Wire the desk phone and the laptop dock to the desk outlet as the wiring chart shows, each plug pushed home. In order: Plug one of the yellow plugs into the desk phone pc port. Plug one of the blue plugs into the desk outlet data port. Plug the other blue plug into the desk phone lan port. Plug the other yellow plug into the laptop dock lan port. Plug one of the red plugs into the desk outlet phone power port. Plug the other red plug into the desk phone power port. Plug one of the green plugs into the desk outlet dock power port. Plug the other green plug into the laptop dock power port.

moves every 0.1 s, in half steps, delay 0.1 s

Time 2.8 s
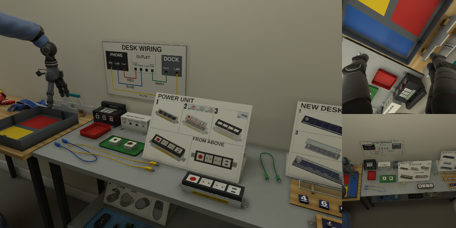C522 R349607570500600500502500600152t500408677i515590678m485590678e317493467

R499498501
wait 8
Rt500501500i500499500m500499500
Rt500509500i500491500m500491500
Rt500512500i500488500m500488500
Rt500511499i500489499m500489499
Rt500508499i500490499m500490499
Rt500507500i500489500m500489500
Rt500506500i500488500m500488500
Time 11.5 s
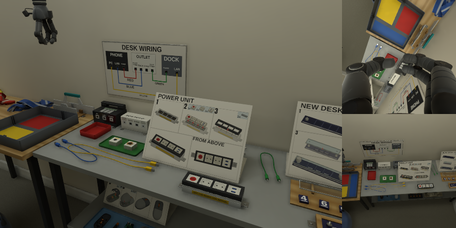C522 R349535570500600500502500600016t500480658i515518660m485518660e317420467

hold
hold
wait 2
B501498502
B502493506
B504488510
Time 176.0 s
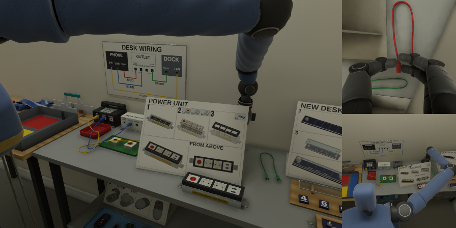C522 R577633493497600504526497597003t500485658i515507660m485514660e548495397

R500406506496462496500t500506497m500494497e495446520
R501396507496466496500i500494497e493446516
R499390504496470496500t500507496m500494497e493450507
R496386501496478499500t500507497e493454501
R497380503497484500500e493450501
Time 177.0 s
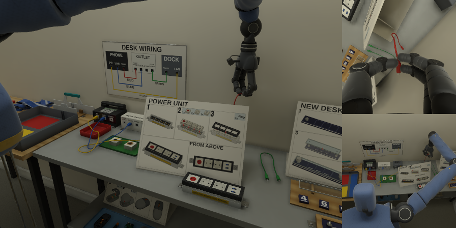C522 R577573495501600501479500598001t500487658i515506660m485514660e545463392

R479386504497490500500e485452513
R470388507497488500500e480444517
R461392514497488500500e473430521
R441406523497486500500e469426529
R421424532499484499500e465424533
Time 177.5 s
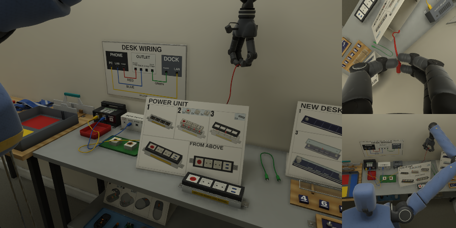C522 R572547498500600501470500595001t500487658i515506660m485514660e541450392

R407448538500482500500e461426537
R400466542499482501500e462438541
R396482543499482501500e471464544
R394492545499482501500e479484544
R394496545500482503500e483492545
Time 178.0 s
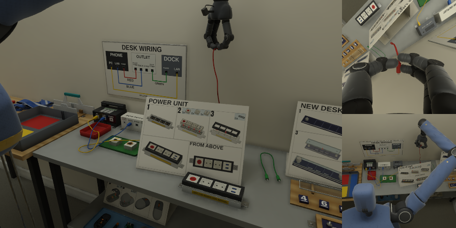C522 R545534509501600500453501588001t500487658i515506660m485514660e531431403

R394496545501482501500e482492547
R394496545501482501500e481494548
R393496543501482501500t500506497i500495497m500494497e478494554
R393494546501482501500i500494497m500493497e475492557
R394496545500484500500t500507497e474494558
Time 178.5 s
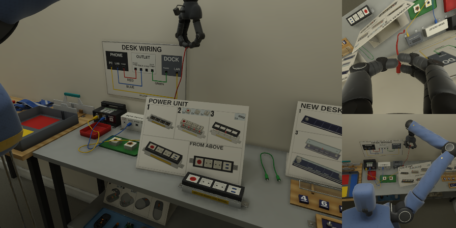C522 R520534521501600500440501580001t500487658i515506660m485514660e526427413

R394498545500484500500t500506497e469496560
R396498543500482503500i500495497m500494497e468496558
R393496538500482503500t500505497e468496555
R391496528501482501500t500506497m500493497e471494550
R391500511501482501500t500505497m500494497e476496538
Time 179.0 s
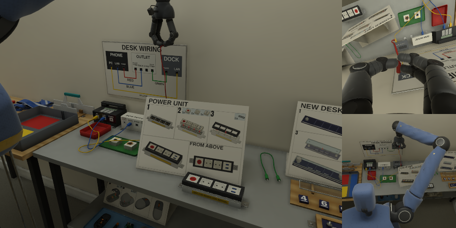C522 R492534533501600499428501570000t500487658i515505660m485514661e516424428

R395502492501484501500t500506497m500493497e483498526
R404504470501486501500t500507496i500494496m500493496e493500510
R415506453499488501500t500506497i500495497m500493497e501500499
R426506438499490501500t500507496i500494496m500493496e508502489
R434508430500492503500m500492496e515504479
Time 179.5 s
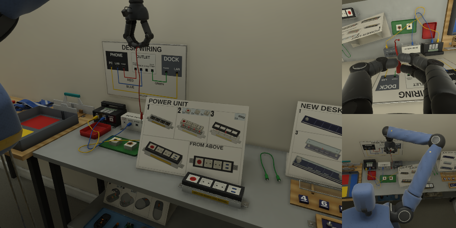C522 R466535529501600500419501559000t500487658i515506660m485514661e512421434

R441506426500492503500e518504473
R448506421499494501500e518504473
R451508421499494501500e517504474
R451508421499494501500e515504476
R450508420499494501500e514504477
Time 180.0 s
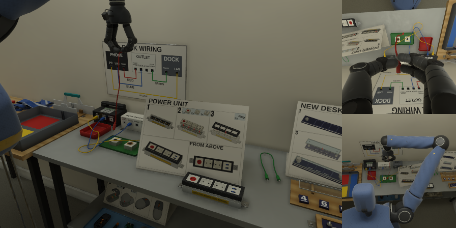C522 R450538510501600500415500553000t500487658i515505660m485513661e515420427

R450510423499496501500e513504482
R454516427499496501500e508506489
R458524434497496500500
R470528456499496499500
R481530479t500506497i500495497m500493497
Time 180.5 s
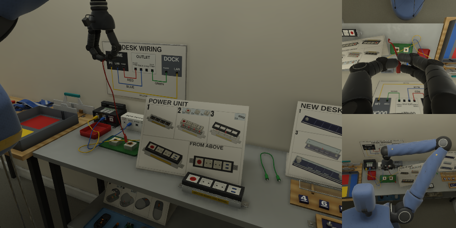C522 R438542490501600500413501549000t500487658i515505660m485513661e516420424

R489526489t500505497m500494497
R491520492497500500500
R493510493t500505498
hold
R497496497
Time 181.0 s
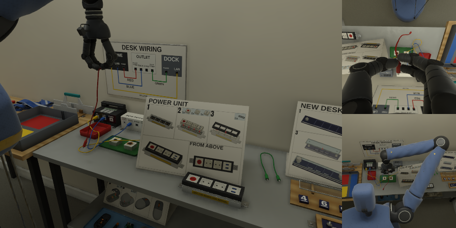C522 R436549486502600499412502548000t500486658i515505660m485514661e516423428

hold
Rt500504498i500497498m500495498
Rm500496498
hold
hold
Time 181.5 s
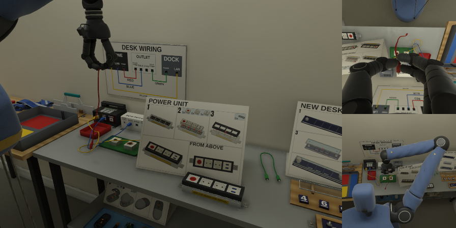C522 R436549486502600499412502548000t500486659i515505660m485513661e516423428

hold
hold
hold
hold
hold
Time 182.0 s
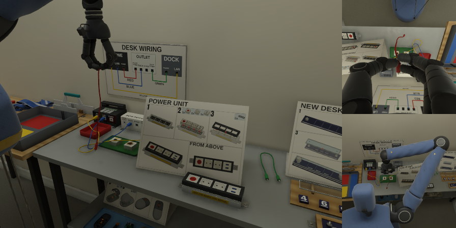C522 R436549486502600499412502548000t500486659i515505660m485513661e516423428

hold
hold
hold
hold
hold
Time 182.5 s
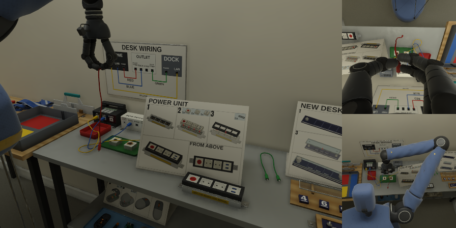C522 R436549486502600499412502548000t500486659i515505660m485513661e516423428

hold
hold
hold
hold
hold
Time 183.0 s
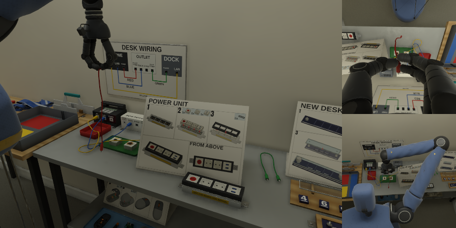C522 R436549486502600499412502548000t500486659i515505660m485513661e516423428

hold
hold
hold
hold
hold
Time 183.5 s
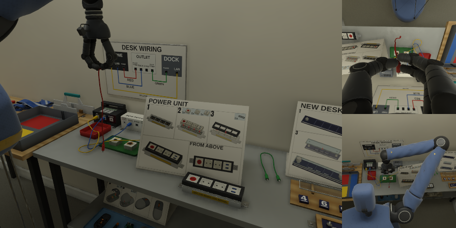C522 R436549486502600499412502548000t500486659i515505660m485513661e516423428

hold
hold
hold
hold
hold
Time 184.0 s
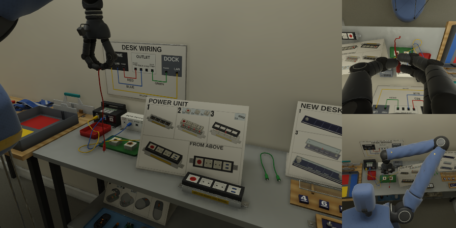C522 R436549486502600499412502548000t500486659i515505660m485513661e516423428

hold
hold
hold
hold
hold
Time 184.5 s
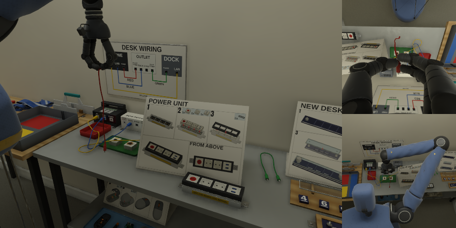C522 R436549486502600499412502548000t500486659i515505660m485513661e516423428

hold
hold
R497524500500498497500
R499550501e499528530
R497560511500500497500e500534537
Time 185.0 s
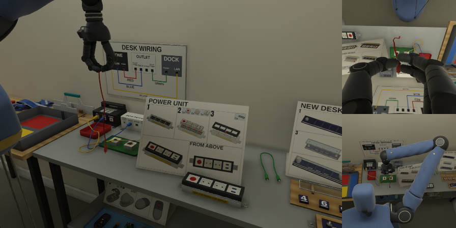C522 R436553486503600499412503547000t500486659i515505660m485513661e516424430

R497556523500500497500m500495498e493534544
R497552537499500496500t500505497i500496498m500495497
R499548550500500494500t500506497m500494497
R500546557500500494500t500507496i500495497
R501546562i500494497m500493497
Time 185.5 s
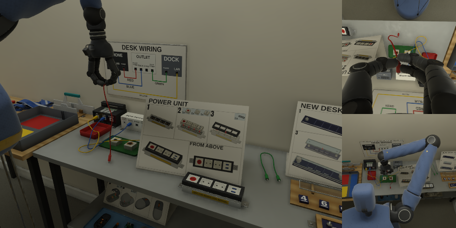C522 R436568496506600497412507547000t500486659i515505660m485513661e512432443

R499552564500500494500t500508496e475536557
R498560562500500494500e467536563
R495568562500500494500m500493496e468546564
R493574561500500494500i500494496e467554565
R492580559501500493500m500492496e464558565
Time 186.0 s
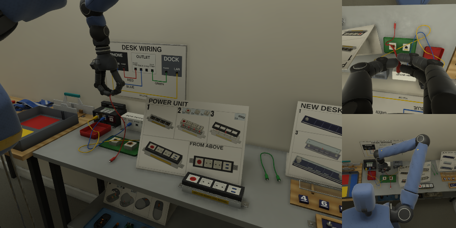C522 R437587514511599495412512547000t500487659i515505660m485513661e502445464

R492582559501500493500e460558564
R491584558500500494500
R489586557500500494500
R488592555500500494500e458574557
R486592554501500496500e452572554
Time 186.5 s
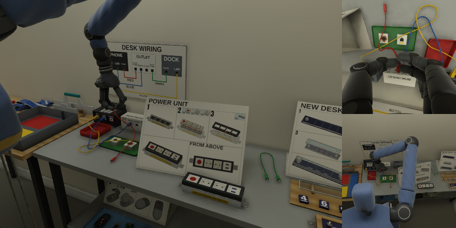C522 R435609529515599493413517547000t500487659i515505660m485513661e492459478

R486588551503500494500e452568548
R489582545503500494500
R490570541501500496500
R495560534
R500548525
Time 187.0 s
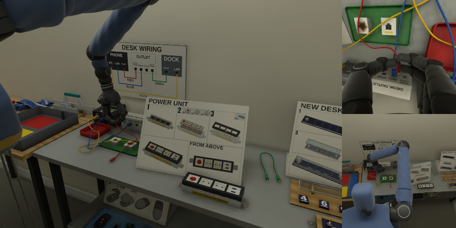C522 R433631542519598492414521547000t500487659i515505660m485513661e480477491

R503536517
R501518510e490518507
R499506501t500507496i500495497m500493497
Rt500505497i500496498m500495498
Rt500504498i500497499m500496498
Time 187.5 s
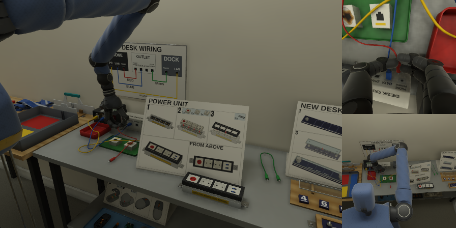C522 R434638545519598493414521547000t500487659i515505660m485513661e477483493

R497498500
Ri500497498
hold
hold
R497500511504500504500t500506496i500495497m500494497
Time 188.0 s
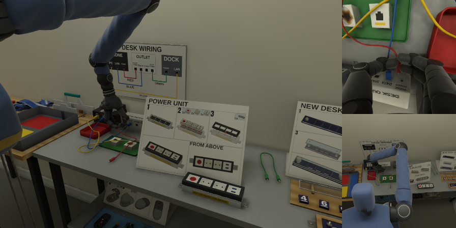C522 R434639545519598493414520547000t500486659i515505661m485513661e477483493

R496502524509502511500t500507496i500494497m500493497
R499500524509502511500t500508495i500494496m500493496
R500498520506500508500
R497498514t500509495i500493496m500492496
R497498506501500501500
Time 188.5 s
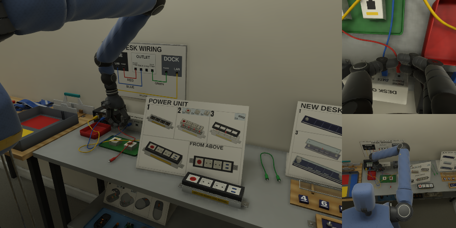C522 R434639550512599498413512548000t500487659i515504660m485513661e481485491

hold
hold
Rt500507496i500495497m500493497
hold
R500498500
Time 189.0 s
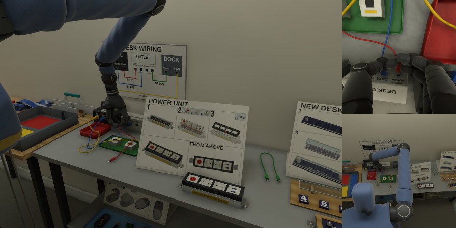C522 R434639551512599498413511548000t500487659i515504660m485513661e482485490

hold
hold
hold
R497496500503500500500
hold
R500496503503500500500
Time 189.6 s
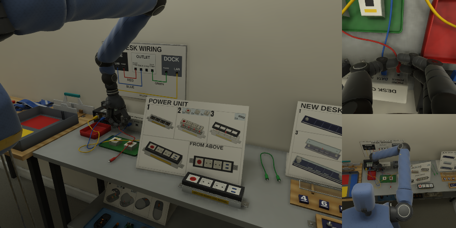C522 R434639551512599499413511548000t500487659i515504660m485512661e482485490

R501496504
R500498506
R501498507
Rt500509495i500494496m500492496
Rt500510494i500492496m500491496
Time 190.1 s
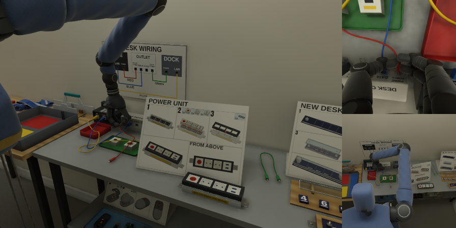C522 R434639552512599500413510548000t500486659i515504660m485512661e483485490

Rt500512493i500491495m500490495
Rt500513492i500490494m500489494
Rt500515490i500489493m500487493
R500498503
R500498506
R503498508
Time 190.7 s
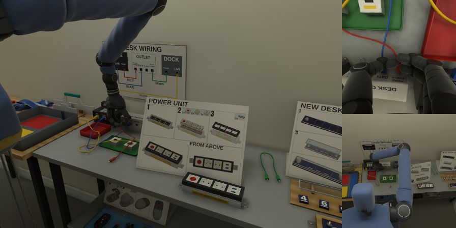C522 R434639552512599500413510548000t500487659i515504660m485512661e483485490

R504498513
R507496515
R507496518
R507498515e493502504
Re493502504
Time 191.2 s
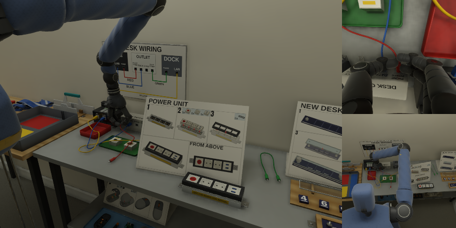C522 R435639554512599500413510548000t500487659i515504660m485512661e482486490

hold
hold
R503498506
R500498500
R497498497
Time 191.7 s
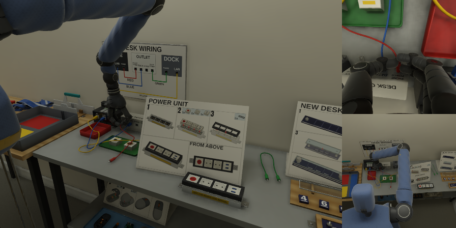C522 R435639554512599500413510548000t500487659i515504660m485512661e482485491

R497498494
hold
hold
R499498499
R499498501
Rt500510493i500495496m500492495
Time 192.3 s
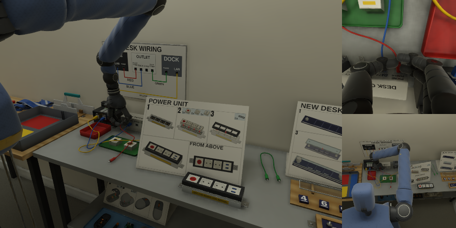C522 R435639554512599500413510548000t500487659i515504660m485512661e482485490

Rt500500498i500506499m500500498
R500498500t500494499i500514500m500506499
Rt500493499i500514500m500506499
Rt500492501i500511501m500506500
Rt500494501i500505500m500503500
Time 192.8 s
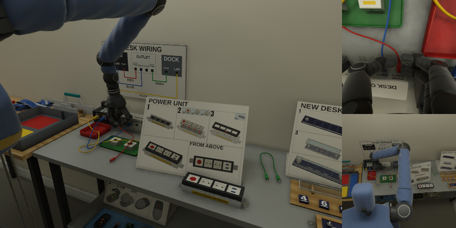C522 R435639554512599500413510548009t500483658i515514660m485516660e482485490

Rt500495501i500501500
Rm500499500
Rt500497502
R499498499
R497486497
R496476493t500499502
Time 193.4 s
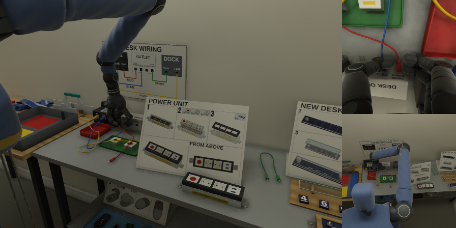C522 R435639554512599500413510549017t500479658i515519660m485518660e482485490

R496468490500500503500t500501500
R494468489500500508500t500503499e520482486
R493470490499500510500e521484484
R494472492500498508500
R496482493500498506500
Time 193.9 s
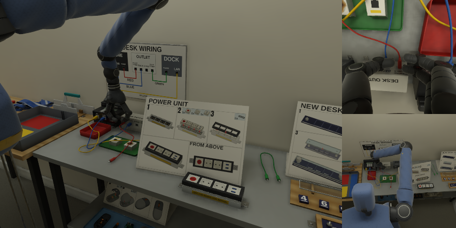C522 R434631552507600500413506548016t500479659i515519660m485518660e488479486

R496490496
hold
hold
hold
R501484487499486504500
R503472475499470510500
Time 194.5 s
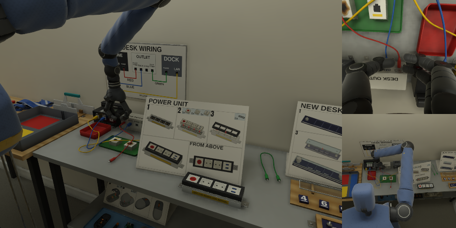C522 R434630551505600500412504548016t500480658i515519660m485518660e488479485

R504472465499454507500
R501480459499444504500e525488480
R498484456499438501500e525496480
R498486453500436500500e521488481
R500488452500436500500e517484483
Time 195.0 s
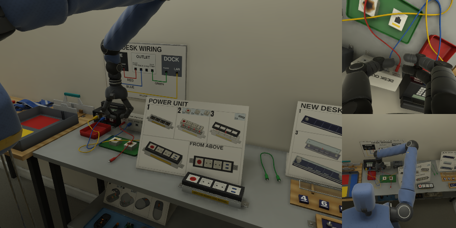C522 R435624542500600500400500506016t500480658i515519660m485518660e496473479

R500488452500436500500e528502477
R501496448499434499500e527506479
R502498446499434499500e522498480
R501496450500436500500e529512476
R501500448499436501500e535522473
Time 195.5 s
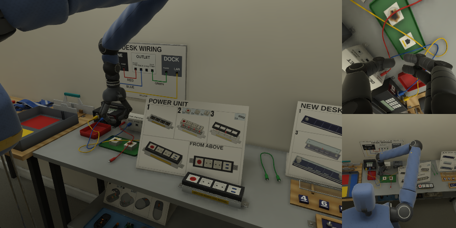C522 R436623528500600500415500447016t500480658i515519660m485518660e502470473

R502502446499436501500e538530470
R502502446500436500500e534522471
R504504445499436499500e525512477
R502502446499434499500e529522473
R501502448500434500500e532524470
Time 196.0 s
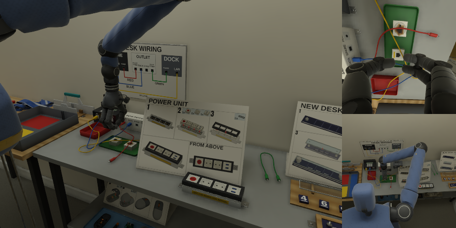C522 R437624513500600500467500406016t500480658i515519660m485518660e513476464

R502504446500436500500e524508476
R502502446500436500500e517498480
R501504445500436500500e532524467
R502504446500436500500e534530466
R504508448499436499500
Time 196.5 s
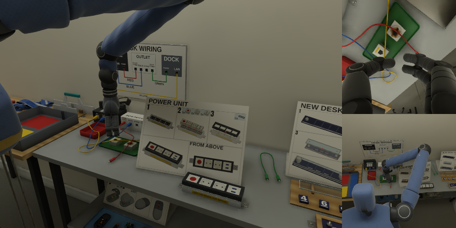C522 R438625500500600500521500402016t500480658i515519660m485518660e518478459

R502516449499434499500e521532476
R500526455500436500500e527554470
R501540462500444500500
R501548473500452500500
R500548483500464500500
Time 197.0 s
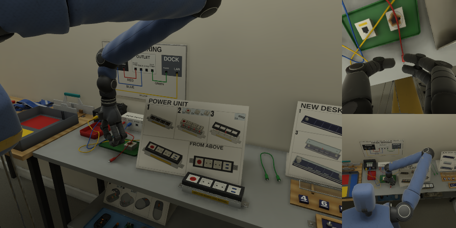C522 R439631487500600500572500430016t500480658i515519660m485518660e523487453

R499536490500474500500
R497520494500486500500
R499508496500494500500
hold
hold
